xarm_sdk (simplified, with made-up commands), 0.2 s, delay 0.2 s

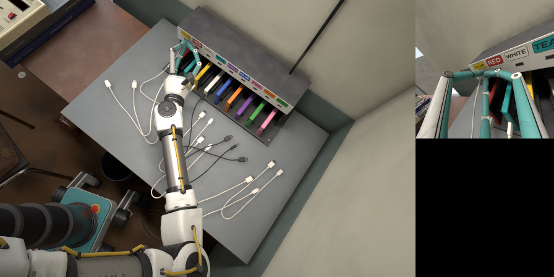R 687 -271 147, 98 20 -6, 5 -51 -86, 1, tips 0 -8 197, 3 2 196, -7 7 198. Base. Camera 180 -464 841, 32 3 -95, 33 -94 8
arm.set_servo_cartesian([686.6, -271.2, 146.8, -93.8, -30.5, -76.6])
arm.set_gripper_position(5)
arm.move_thumb(0.0, -8.1, 196.8)
arm.move_index(2.8, 1.8, 195.7)
arm.move_middle(-6.6, 6.6, 198.0)
base.move(0.0, 0.0, 0.0)

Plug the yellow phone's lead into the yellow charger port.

arm.set_servo_cartesian([682.0, -269.9, 147.1, -93.8, -30.4, -76.6])
arm.set_gripper_position(36)
arm.move_thumb(0.0, -12.2, 197.0)
arm.move_index(5.9, 3.7, 195.9)
arm.move_middle(-9.9, 8.0, 198.3)
base.move(-0.1, 0.0, 0.0)
